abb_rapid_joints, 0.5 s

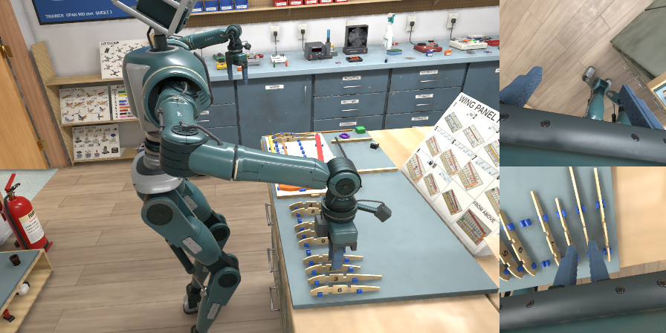R joints 62 94 -75 81 -86 78 -3, 331 -627 77, 0 0 -100, -18 -98 0, 17. L joints 95 93 -83 115 -86 101 -134, 332 445 193, 0 1 -100, 40 -92 -1, 110. Torso joints 425. Base. Camera 60 -1142 637, 16 86 -49, 97 -22 -6
T_ROB_R: MoveAbsJ [62.1,94.1,-74.5,80.9,-86.2,78.0,-3.1], vmax, fine, tool0;
T_ROB_R: g_MoveTo 16.7;
T_ROB_L: MoveAbsJ [94.9,93.0,-83.0,115.4,-85.5,101.0,-133.8], vmax, fine, tool0;
T_ROB_L: g_MoveTo 110.0;
Set_torso [425.0];
Set_base [0.0,0.0,0.0];

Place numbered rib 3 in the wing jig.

T_ROB_R: MoveAbsJ [61.0,93.4,-75.6,78.8,-85.5,75.9,-4.7], vmax, fine, tool0;
Set_base [0.0,-0.1,0.0];
